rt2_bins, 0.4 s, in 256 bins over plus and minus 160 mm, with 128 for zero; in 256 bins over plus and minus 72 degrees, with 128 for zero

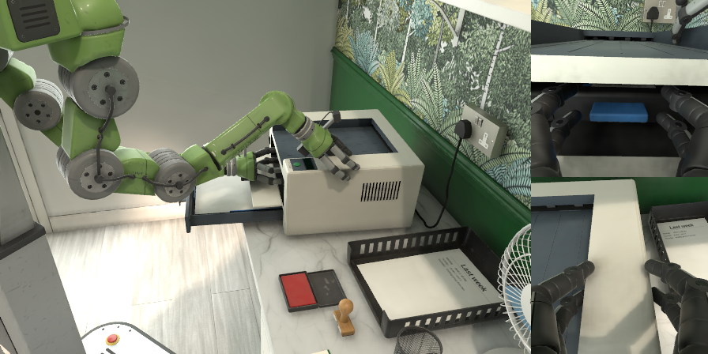R 577 -481 212, 48 -58 -66, -77 -64 0, 54, tips 19 -35 146, 18 36 147, -18 42 147, -18 -43 146. L 604 -275 126, 64 -77 -3, -77 -64 0, 92, tips 18 54 147, 18 -54 147, -18 -54 147, -18 54 147. Camera -368 -858 791, 70 47 -53, 56 -83 0

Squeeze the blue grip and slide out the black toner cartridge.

0 128 128 128 128 128 128 175 128 128 128 128 128 128 128 128 128 128 128 128 130 125 128 128 128 128 69 128 128 128 128 128 128 128 128 128 128 128 128
